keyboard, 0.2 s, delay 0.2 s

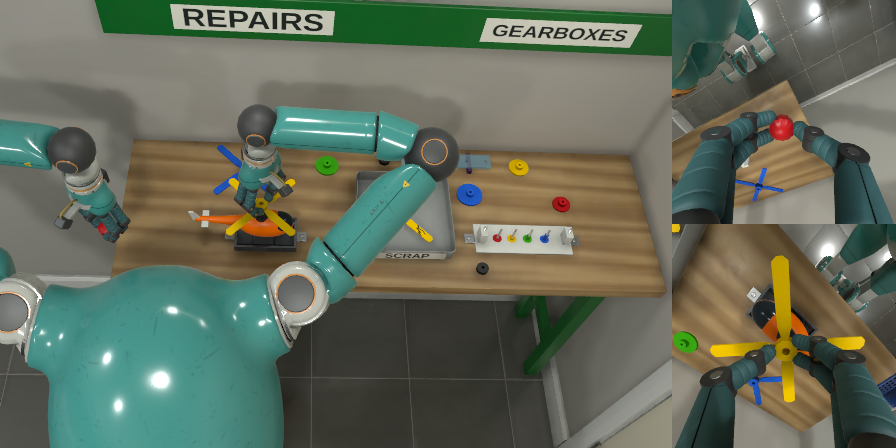R -64 1208 787, 1 100 0, -70 1 -72, 17, tips 0 -17 145, 12 16 147, -12 17 147. L -348 1166 692, 1 100 1, -87 0 50, 17, tips 0 17 144, 12 -16 146, -12 -17 146. Base. Camera 1342, 6 85 52, 100 -7 0

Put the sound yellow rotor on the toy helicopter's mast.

R> f2 x14 L> x15
